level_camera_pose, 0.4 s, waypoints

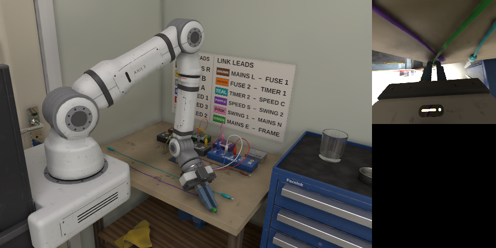R 102 586 799, 46 59 -67, 83 0 56, 11. Base. Camera 602, 1 36 93, 100 -3 0
R525647450546559433583500556011 B500500500

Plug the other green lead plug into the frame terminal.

R529629455539570440585497552000
